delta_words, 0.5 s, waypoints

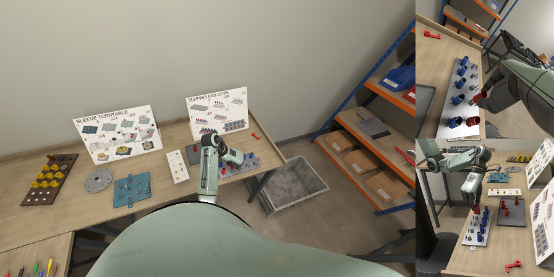R 144 789 434, 3 100 0, 99 -3 -11, 6, tips 19 38 149, 21 72 151, 8 54 76, -14 51 67. Base. Head -17 52. Camera 884, 0 79 62, 100 0 0

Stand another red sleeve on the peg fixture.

R down 12 tipaway 0 close 6t501509498i501492497m500499500r500500500 B500500500
